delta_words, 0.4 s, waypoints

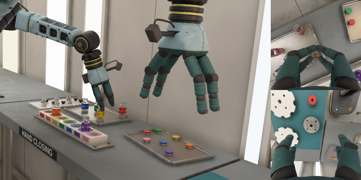R 85 119 597, 0 100 0, -70 0 71, 112, tips 19 -66 131, 19 66 131, -19 66 131, -19 -66 131. L -81 263 1121, 33 94 9, 26 0 -97, 0, tips 19 9 128, 19 -5 127, -19 -16 131, -19 14 131. Base. Camera 332, 1 18 98, 100 -7 0

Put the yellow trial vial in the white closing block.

R right 0 tipaway 0 L left 39 up 32 near 22 cw 3 open 2t500501500i500500500m500510496r500491496 B500500500
